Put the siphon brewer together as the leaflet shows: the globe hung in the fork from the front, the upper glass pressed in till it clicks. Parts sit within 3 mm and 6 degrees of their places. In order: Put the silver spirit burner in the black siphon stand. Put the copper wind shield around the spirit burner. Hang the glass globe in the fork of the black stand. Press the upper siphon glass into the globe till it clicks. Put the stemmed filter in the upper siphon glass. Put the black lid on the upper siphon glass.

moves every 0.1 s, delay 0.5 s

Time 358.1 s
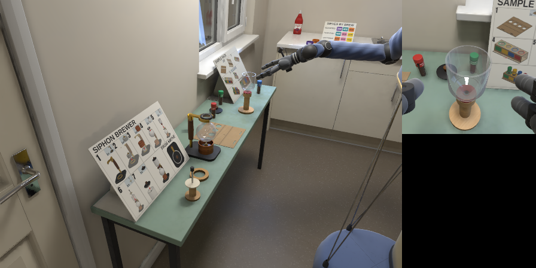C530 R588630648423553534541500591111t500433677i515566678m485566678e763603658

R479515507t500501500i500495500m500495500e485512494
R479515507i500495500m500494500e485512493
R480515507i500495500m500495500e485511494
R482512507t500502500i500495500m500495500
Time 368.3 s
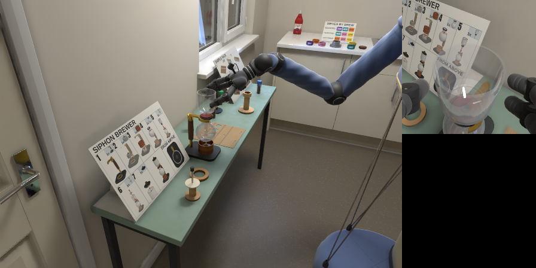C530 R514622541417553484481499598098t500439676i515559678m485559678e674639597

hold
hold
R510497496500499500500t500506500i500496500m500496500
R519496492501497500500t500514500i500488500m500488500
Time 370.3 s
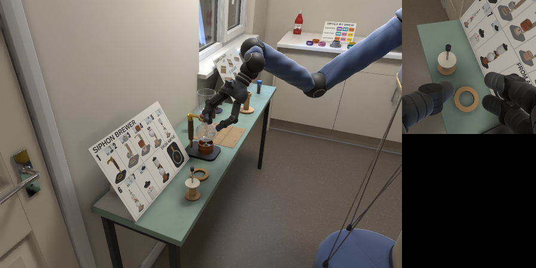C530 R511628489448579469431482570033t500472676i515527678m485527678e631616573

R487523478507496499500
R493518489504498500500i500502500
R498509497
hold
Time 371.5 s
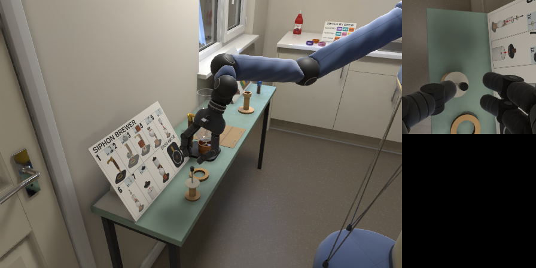C530 R496644465461590483418474551030t500473676i515526678m485525678e612595550

R499513498
R498519498t500505500i500495500m500494500e501501504
R497521497500500501500t500505500i500495500m500494500
R497519497t500505500i500495500m500495500
R499515497t500505500i500495500m500494500
R500507499t500505500i500495500m500494500
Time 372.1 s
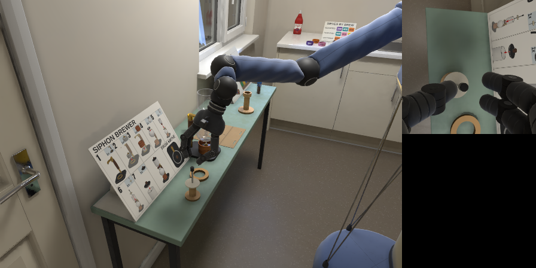C530 R496647464461590483418474551023t500477676i515523678m485522678e612595550

Rt500505500i500495500m500494500
Rt500499500i500495500m500499499
Ri500495500m500500499
Ri500495500
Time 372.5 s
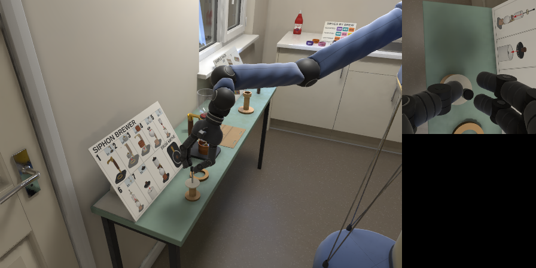C530 R494656463460590483418474551012t500483676i515517678m485516678e613596550

Rt500502499i500499499m500497499
Rt500506498i500498498m500494498
Rt500510496i500496497m500492497
Rt500510496i500495498m500491497
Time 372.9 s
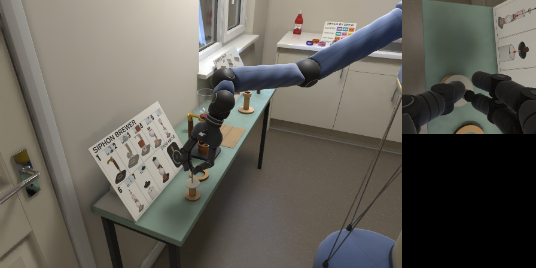C530 R494656463460590483418473551007t500483677i515511678m485514679e613597550

hold
hold
R501488499t500507497
R501477499m500490496
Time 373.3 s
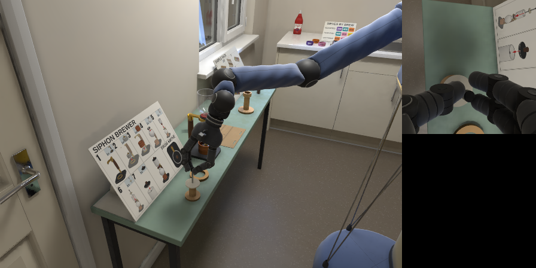C530 R494656463460590483418473551003t500485676i515508676m485514678e613597550

R501469499
R501465501
R501460505500499501500e491485501
R501459510499498502500e493487509
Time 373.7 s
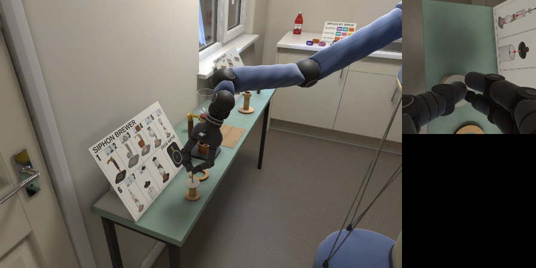C530 R494655463460590483418473551000t500486676i515504675m485514678e613596550

R501458521498498503500e497493519
R502456531497497504500e496490534
R503456537497495504500e493478551
R504458539497495503500e491465561
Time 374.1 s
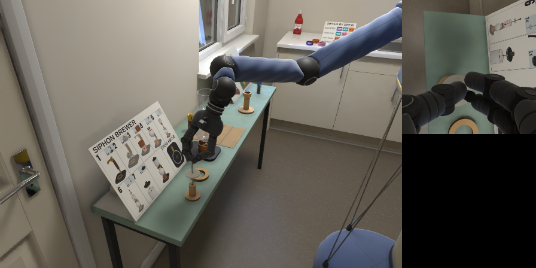C530 R494641464459590482418472550000t500486676i515504675m485514678e610593550

R506459539498496502500e491456564
R507460539500497501500e491449559
R508459539500497500500e493443556
R509458538500497499500e496438554
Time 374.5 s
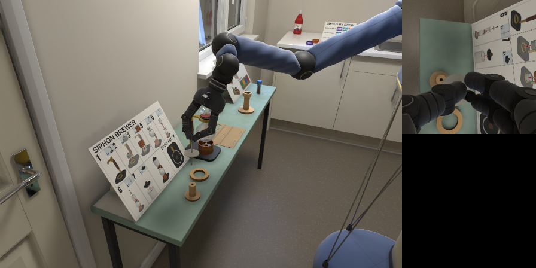C530 R494623475455586477418469548000t500486676i515504675m485514678e609588564

R510459538501497498500e499434550
R510460538e503431547
R510460539501498498500e508432545
R510461540501497498500e513433543
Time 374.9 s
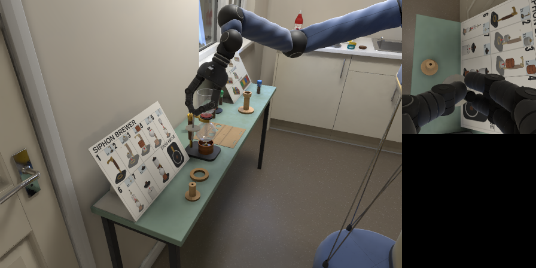C530 R497606492453584474417467544000t500486676i515504675m485514678e606568590

R510463541500497498500e516445538
R510468544500497497500e517464532
R511481545502498496500
R510492544503498495500
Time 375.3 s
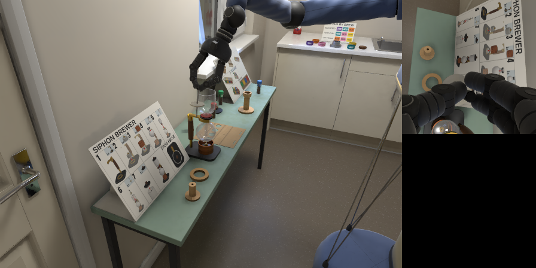C530 R501590508454585474415467541000t500486676i515504675m485514678e607540611

R509501534503499494500
R506503523502500495500
R504502510
R502500502501500499500
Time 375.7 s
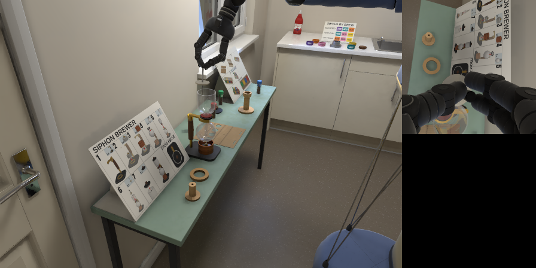C530 R505577527458587474413469538000t500486676i515504675m485514678e614522625

R501499499
hold
R501500499501500500500
R500506498
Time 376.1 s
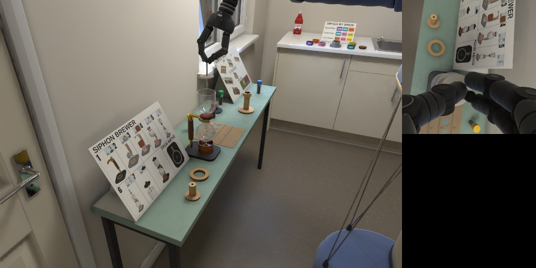C530 R508578539463590476411473536000t500486676i515504675m485514678e617521630

R499513498501500501500
R499518498502500501500
R500519498
R500523498e504483506
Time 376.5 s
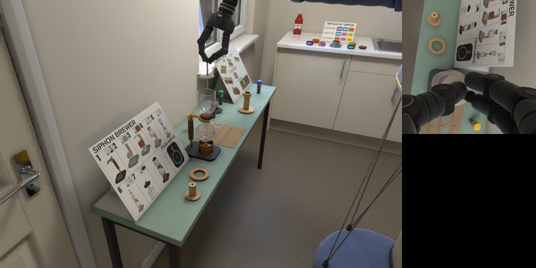C530 R508578539463590477411473536000t500486676i515504675m485514678e617521630

R501528498500500501500e504485507
R502529499
R502534499
R499526500
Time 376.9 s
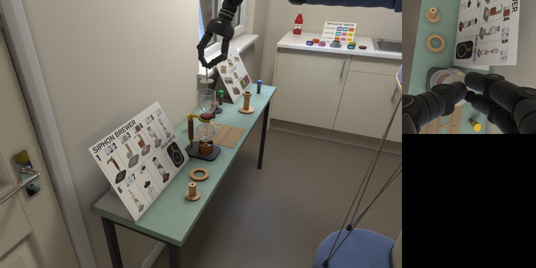C530 R507586539463590478411472535000t500486676i515504675m485514678e617525629

R500521499t500506498m500489495
R501517498
R501516498
R501512498499500499500
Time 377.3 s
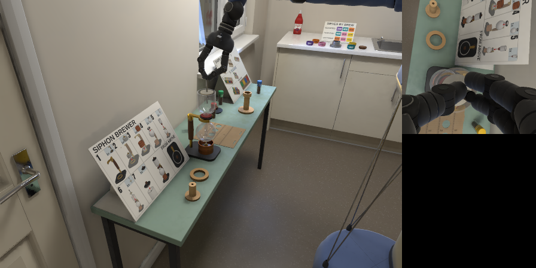C530 R507599538462590478411471535000t500486676i515504675m485514678e618525631

R500507499498500499500e500504500
R500505499498500498500e500504499
R500503499498500498500e499505498
R500502498497500498500
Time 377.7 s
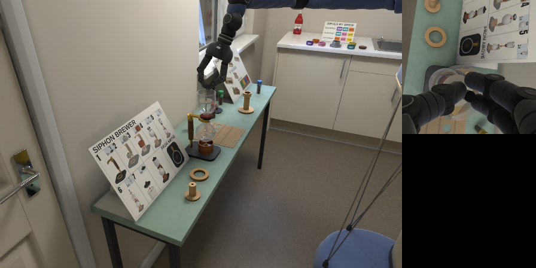C530 R507608539462590478411471535000t500486676i515504675m485513678e618530631

R501504499497500497500
R501502499497500497500
R501502498497499497500
R500503499498499498500
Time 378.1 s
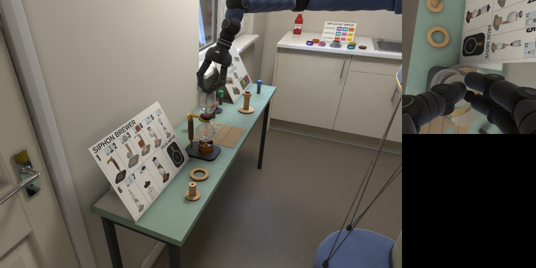C530 R507611539465590475410475536000t500486676i515504675m485513678e618532631

R500502499498500498500
hold
hold
R501499499t500508497m500491497
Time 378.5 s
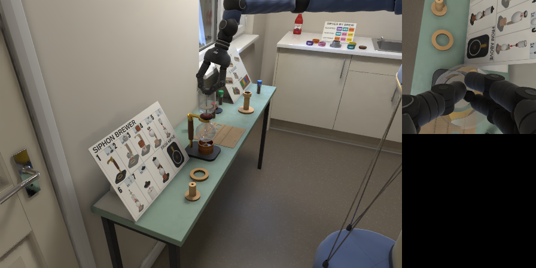C530 R507613538469590471409480537001t500485676i515504675m485513677e618534631

hold
hold
R500499498
hold
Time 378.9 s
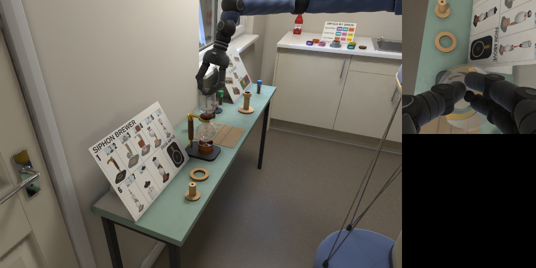C530 R507614538470590469409483537001t500485676i515504675m485513677e618535630

R501499498
hold
hold
Rt500495500m500499500
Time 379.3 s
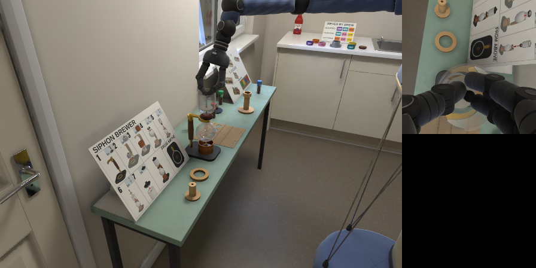C530 R507614539470590469409483537001t500485676i515504675m485513678e618535630

Rt500496499m500499500
Rt500496499m500499500
Rt500496499
Rt500497500
Rt500498501m500501500
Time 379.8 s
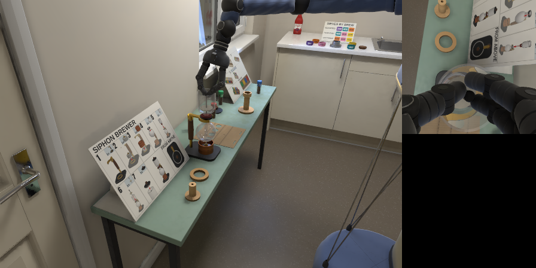C530 R507614538470590469409483537002t500484676i515504675m485513678e618535630

hold
Rt500503502
hold
Rt500503501
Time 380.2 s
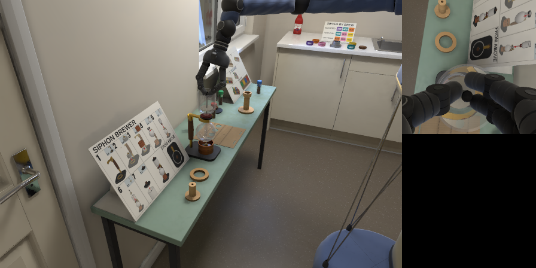C530 R507614538470590469409483537006t500480675i515504675m485512678e618535630

Rt500502500
Rt500500499
Rt500498499
R501493499t500497499
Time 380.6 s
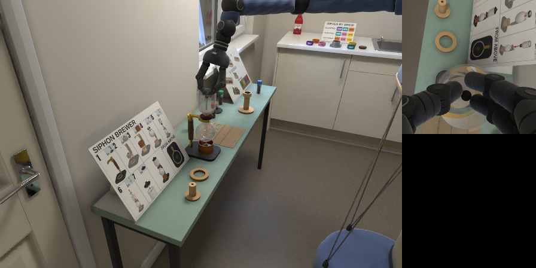C530 R507614538470590469409483537004t500482677i515504675m485513678e618535630

R502486500t500496500
R503479501
R504477500t500499501
R502483499
hold
